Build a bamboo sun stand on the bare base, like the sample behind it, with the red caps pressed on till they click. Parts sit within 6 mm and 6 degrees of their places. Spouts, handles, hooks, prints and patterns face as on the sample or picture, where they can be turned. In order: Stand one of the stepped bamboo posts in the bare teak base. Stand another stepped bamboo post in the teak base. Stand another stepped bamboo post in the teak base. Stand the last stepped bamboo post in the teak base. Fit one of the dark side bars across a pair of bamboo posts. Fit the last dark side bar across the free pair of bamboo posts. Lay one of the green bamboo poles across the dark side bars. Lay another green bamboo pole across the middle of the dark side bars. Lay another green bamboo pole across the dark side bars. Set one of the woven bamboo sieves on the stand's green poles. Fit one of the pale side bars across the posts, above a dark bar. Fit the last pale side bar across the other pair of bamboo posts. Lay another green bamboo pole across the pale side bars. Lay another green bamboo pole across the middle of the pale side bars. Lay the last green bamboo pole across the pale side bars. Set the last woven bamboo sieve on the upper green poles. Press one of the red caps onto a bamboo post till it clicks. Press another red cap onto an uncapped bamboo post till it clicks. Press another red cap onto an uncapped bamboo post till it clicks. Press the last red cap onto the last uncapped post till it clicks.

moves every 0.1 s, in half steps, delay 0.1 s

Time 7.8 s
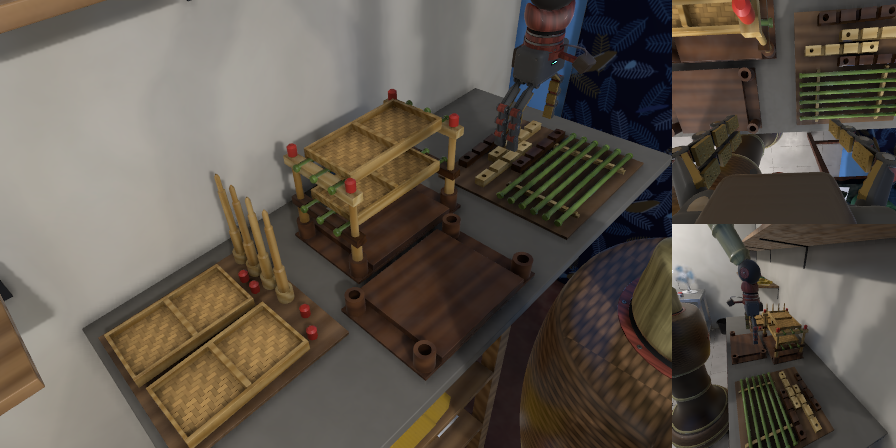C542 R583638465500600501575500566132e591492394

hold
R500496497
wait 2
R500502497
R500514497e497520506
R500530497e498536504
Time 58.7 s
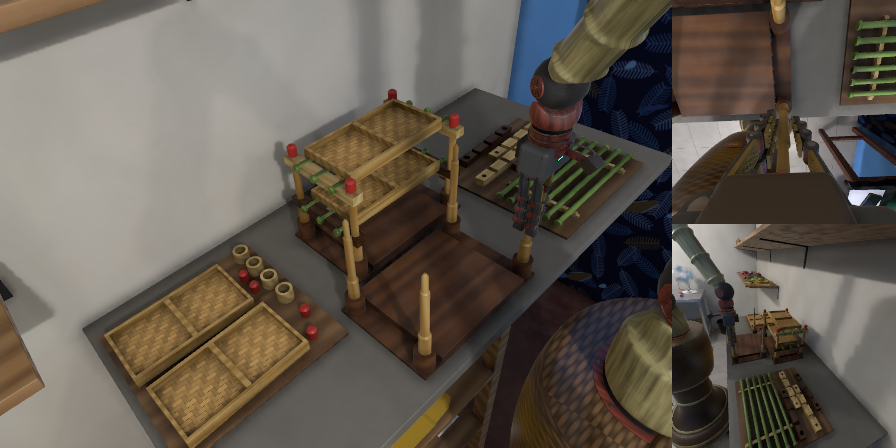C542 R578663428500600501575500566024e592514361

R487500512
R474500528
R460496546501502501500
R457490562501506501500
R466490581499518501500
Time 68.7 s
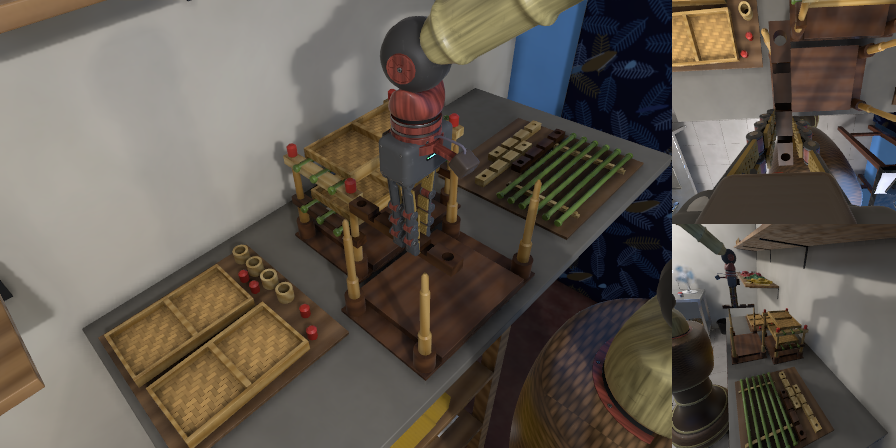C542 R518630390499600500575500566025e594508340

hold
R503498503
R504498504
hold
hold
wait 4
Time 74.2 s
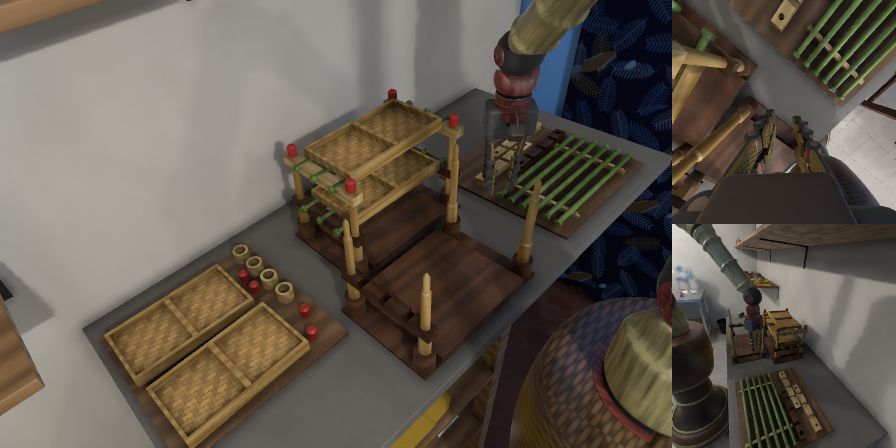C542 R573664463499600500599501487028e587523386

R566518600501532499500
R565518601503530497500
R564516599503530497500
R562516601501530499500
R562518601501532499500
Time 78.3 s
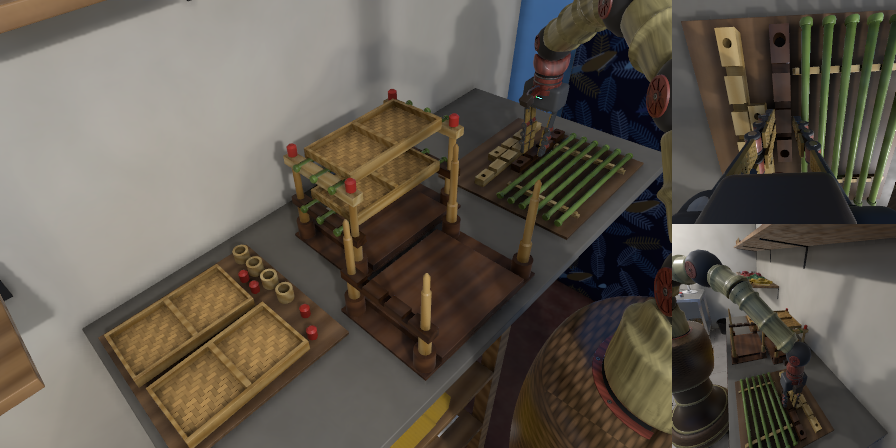C542 R614690528500600501567501426028e606569436

R500508497
R500506497
hold
hold
R500494497500500500484
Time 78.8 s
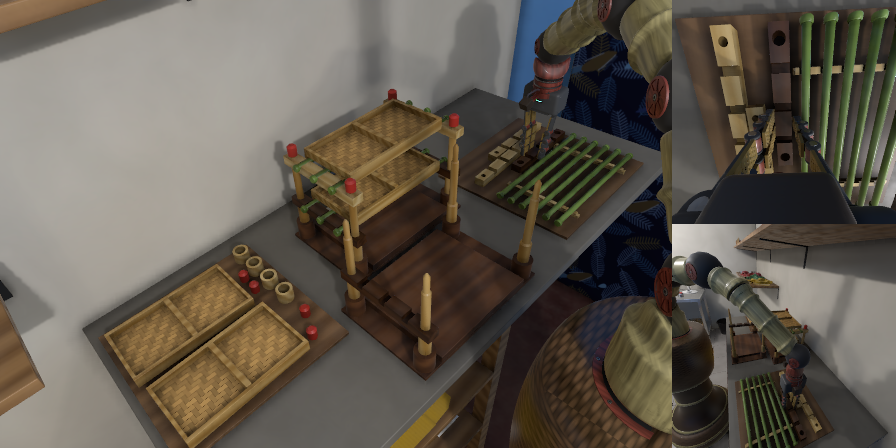C542 R614693528500600501567501426028e606570437

hold
hold
hold
hold
hold
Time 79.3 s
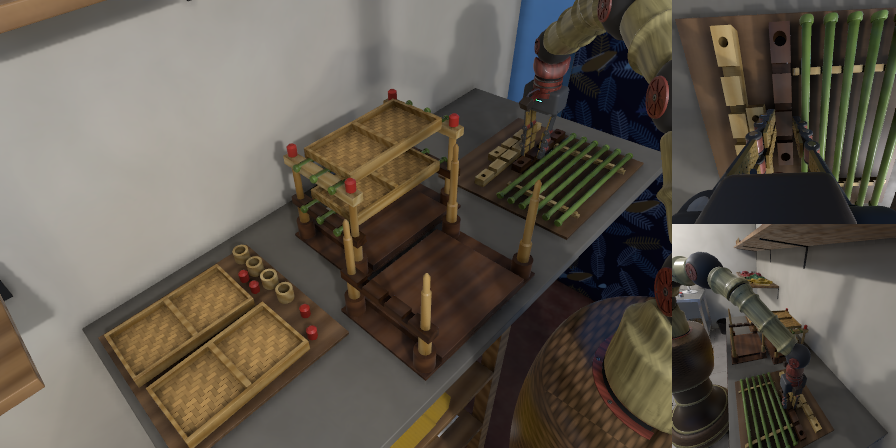C542 R614692528500600501567501426026e606570437

hold
hold
hold
hold
R499478496
R499456496
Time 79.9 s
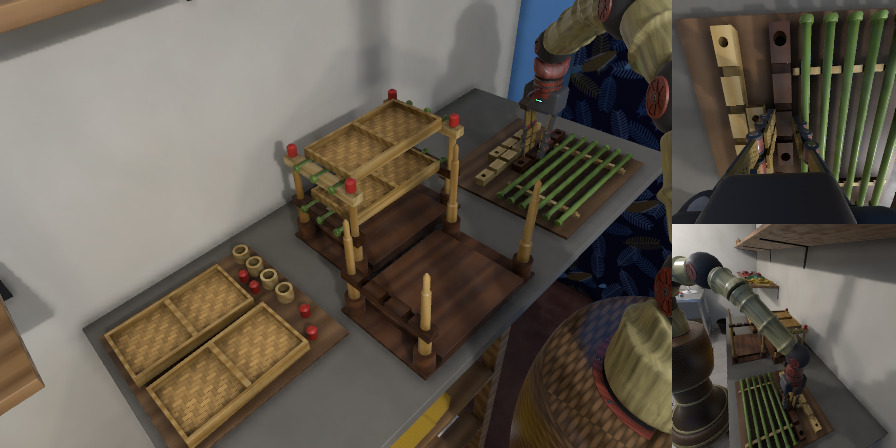C542 R614692528500600501567501426025e606570437

R497428491500494500500
R495414480500488500500
R487410463500476500500
R479414446500468500500
R474426431497462500500
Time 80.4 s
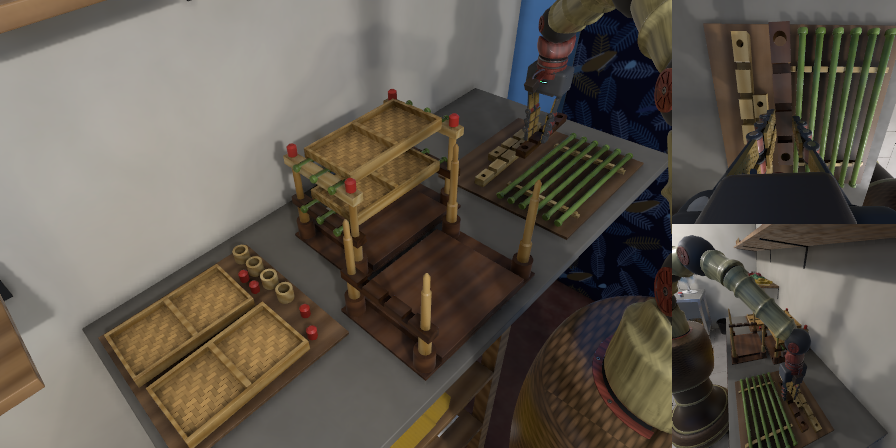C542 R613677525500600502573501432025e605558431

R472434427497460500500
R473444424497460500500
R471446426499460501500
R470448421499460501500
R470450421499458501500
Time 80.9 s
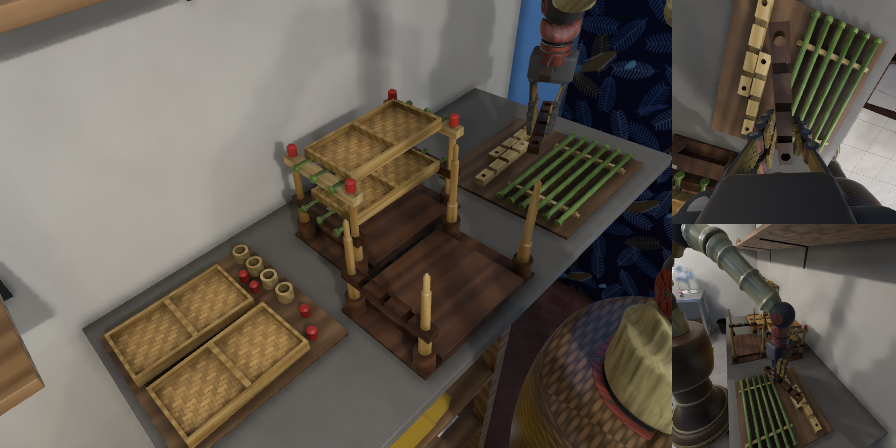C542 R606662507500600501592501460025e601540416

R468450420499460499500
R468452420499460499500
R468452420497460500500
R470454418499458501500
R470454418499460501500
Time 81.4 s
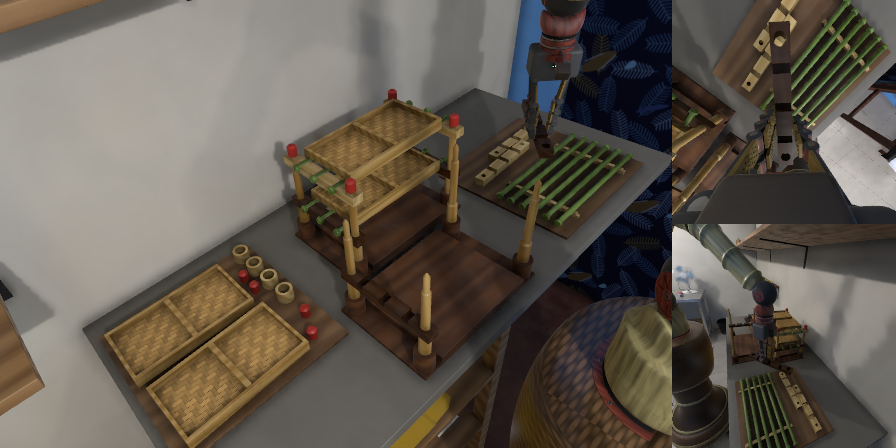C542 R598650488500600502600500494025e597526398

R468452420499460501500
R468452420497460500500
R467456421497460500500
R466458420499460499500
R466456420500460500500
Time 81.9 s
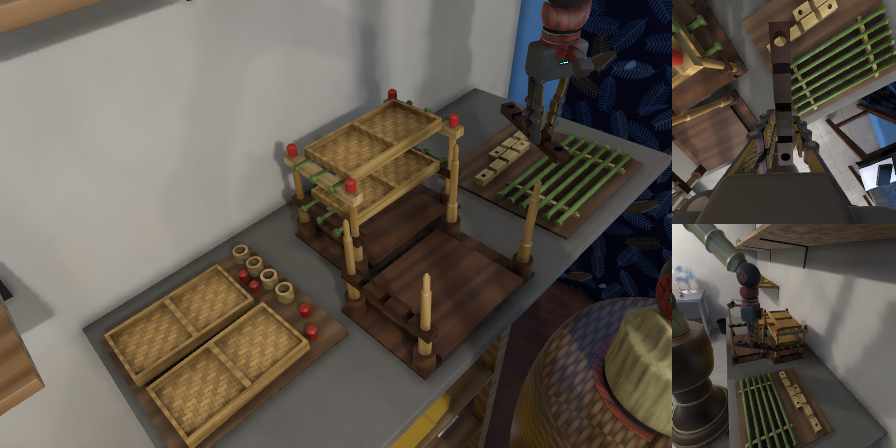C542 R591640468500600501596500528025e595516378

R464456418499458501500
R463460417499460501500
R457468420497462500500
R454474425497468500500
R459486442499480501500
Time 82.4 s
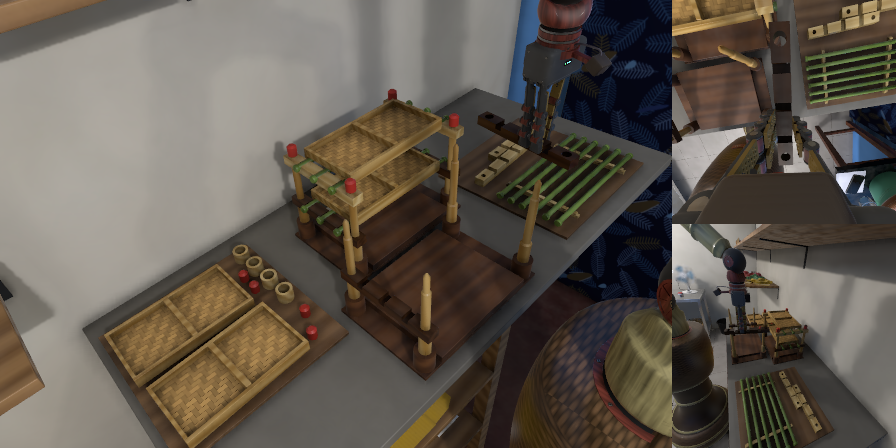C542 R581631448500600502581499559025e594510358

R470494462499490501500
R484498483
hold
R500498500
hold
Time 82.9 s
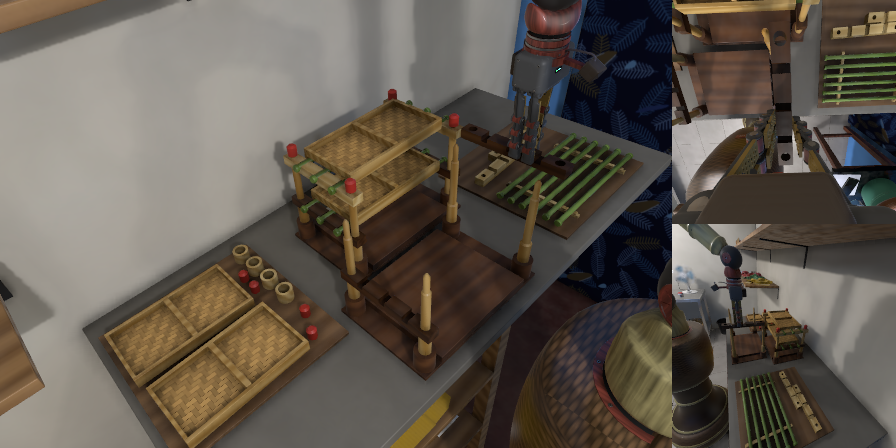C542 R575629440500600500574500567025e594509351

hold
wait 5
R501498499
hold
hold
R501496499
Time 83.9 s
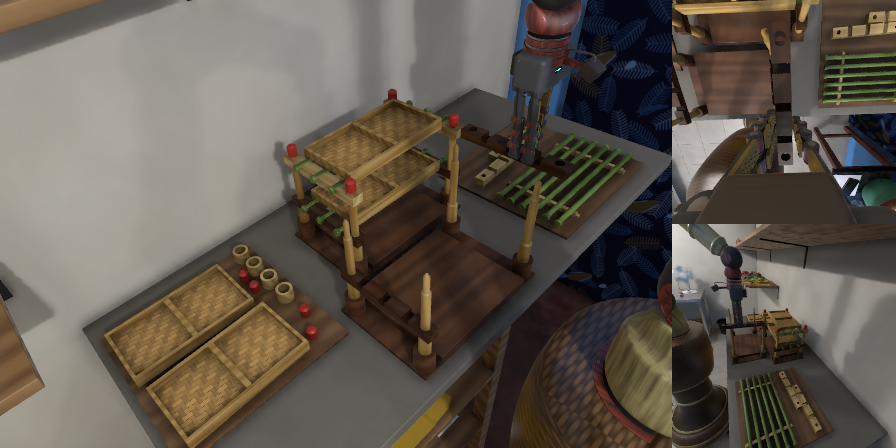C542 R575630440500600500574500567025e594509352

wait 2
R486500497
R472504496503500500500
R462510495
R465516495
R479526495
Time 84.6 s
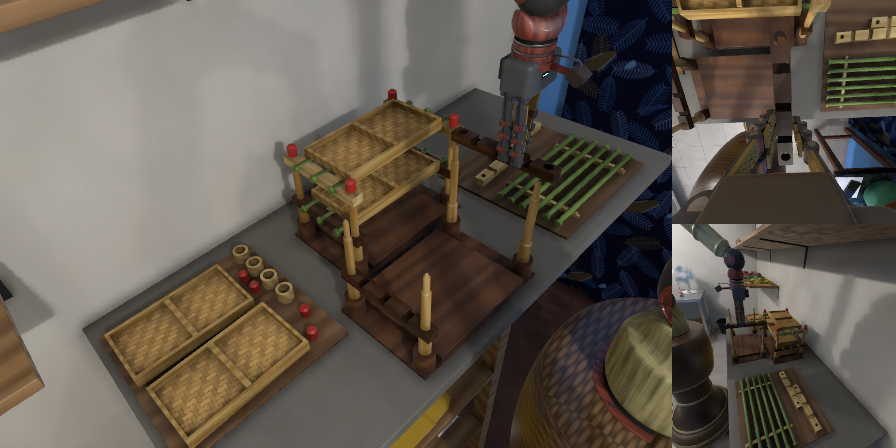C542 R569631440500600501574499567025e593509352

R493536498
R501546499
R504554499
R503564497
R502572496
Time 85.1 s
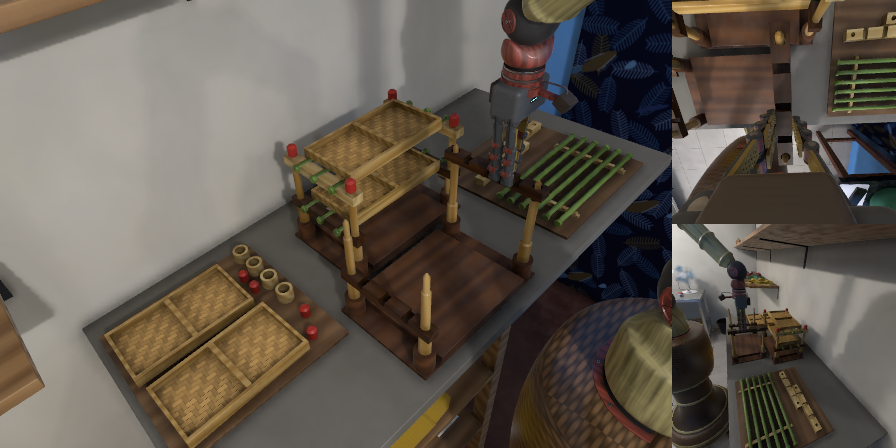C542 R567643440500600501574500567025e591511358

R502584496
R502592496
R503584497
R503568497
R503544497
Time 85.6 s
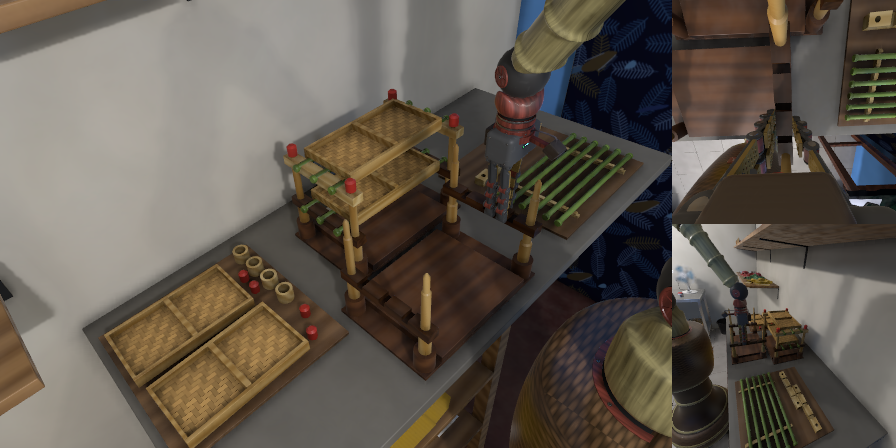C542 R567664440500600501574500567025e587517371

R502528496
hold
hold
hold
R501498499500500500510
R501498499500500500507
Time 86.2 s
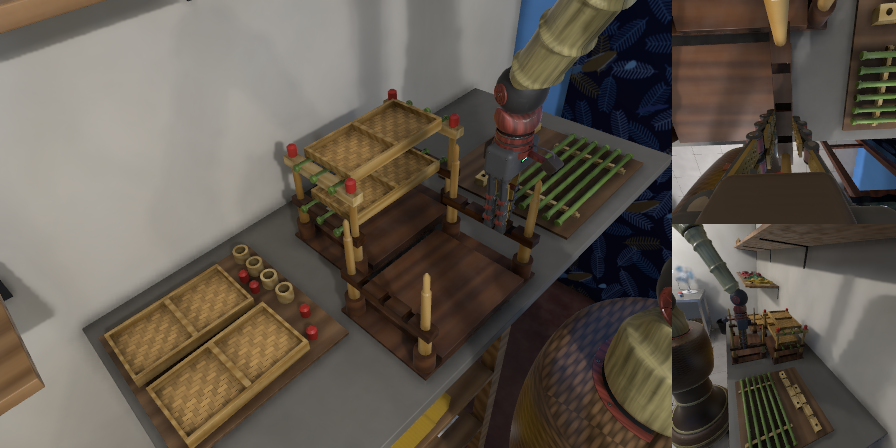C542 R567670439500600501575499567025e586520375

hold
hold
hold
hold
R500488497500500500505
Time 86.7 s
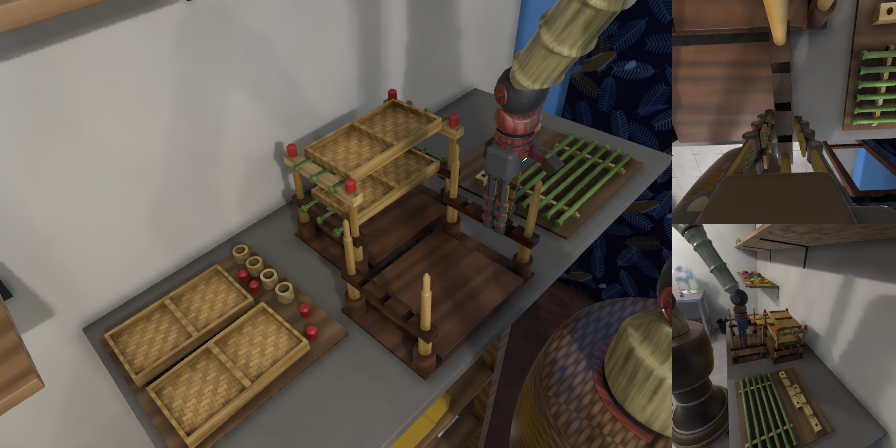C542 R567670439500600501575499567032e586520375

R500470497
R503450500501504501500
R510432502500508500500
R517434506500514500486
R522450512500518500500
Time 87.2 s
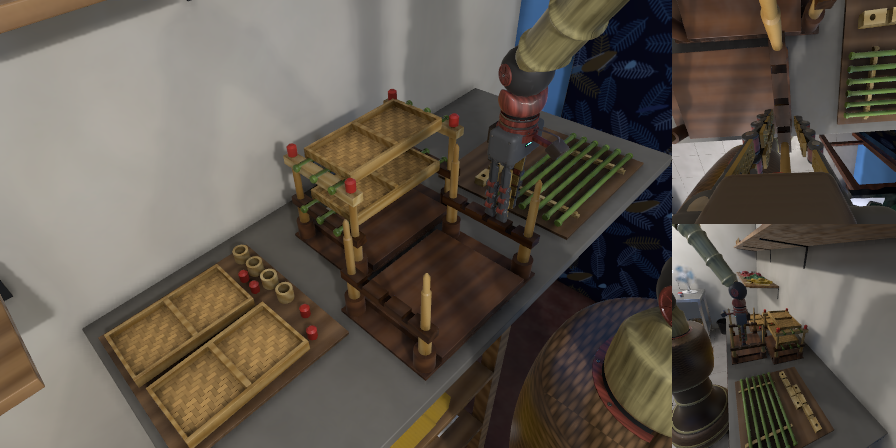C542 R568660440500600502577499564035e588517370

R529474516499524501500
R538486522497530500500
R544492527499534499500
R550498530501538499500
R553504530500538500500
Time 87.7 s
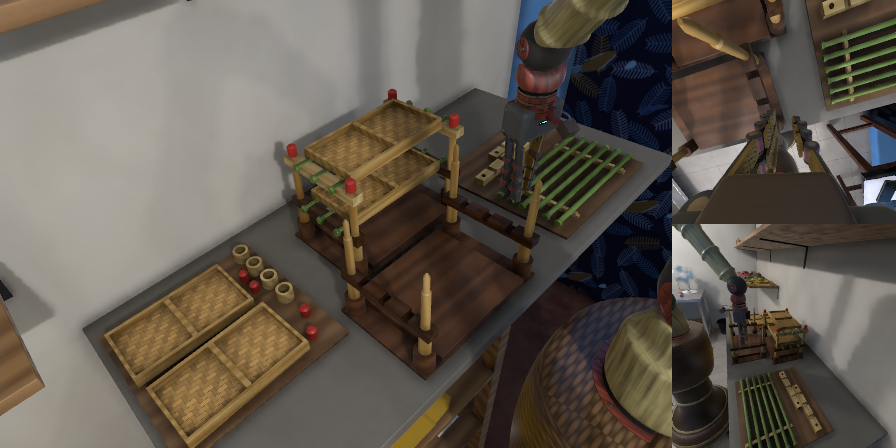C542 R577655445499600501590500544021e591515369

R553508530500538500500
R553512533500538500500
R553516530501540499500
R553516530501540499500
R553516530501538499500
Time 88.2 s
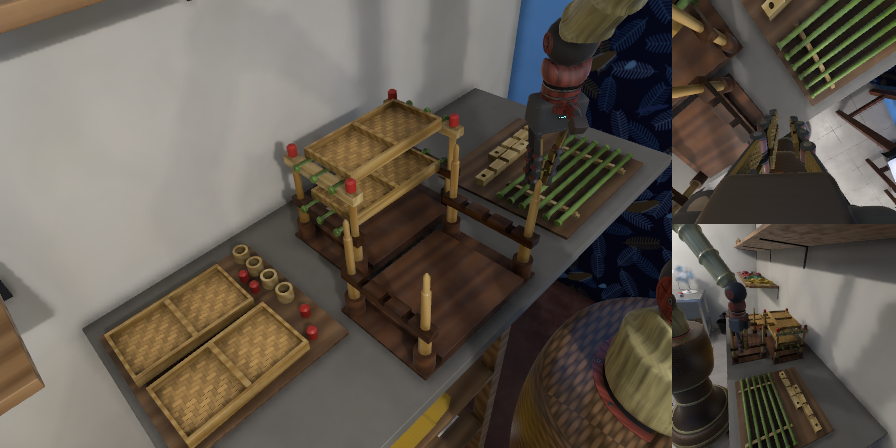C542 R590658454499600501599501511018e595518376

R551518531501538499500
R550520530501538499500
R550522530501538499500
R550522530500538500500
R550524530500540500500
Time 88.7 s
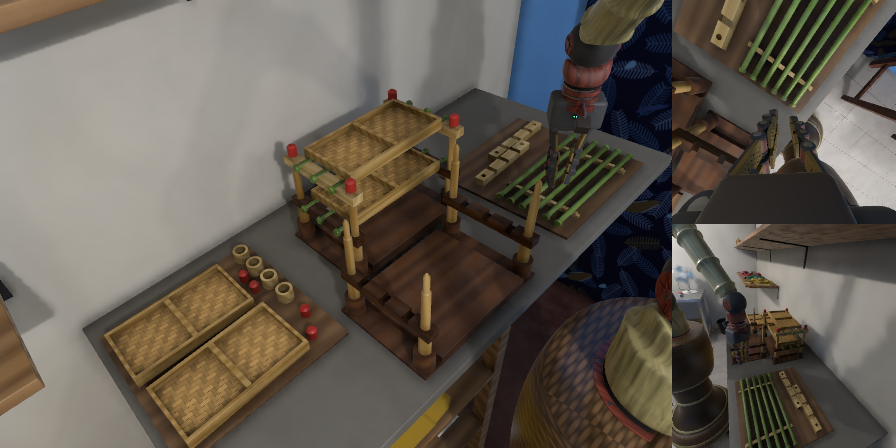C542 R603664462499600501597501478018e599522385

R550524530501540499500
R552526528501538499500
R549528528501538499500
R547534527501538499500
R544538527501538499500
